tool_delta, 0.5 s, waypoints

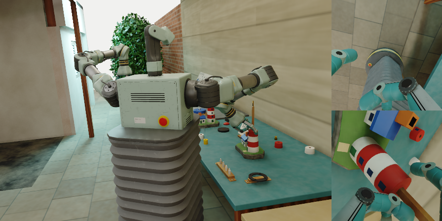R 434 506 1444, 66 75 1, 75 -66 -3, 64, tips 0 26 103, 41 23 147, -41 23 147. L -267 257 1710, 0 100 -1, 61 1 80, 77, tips 0 -26 106, 49 -28 147, -49 -28 146. Base. Camera 643, -2 23 97, 100 7 0

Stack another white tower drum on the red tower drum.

R501483414500500500499t500500502i500500500m500500500 L500500500500500500501t500500498i500500500m500500500 B500500500
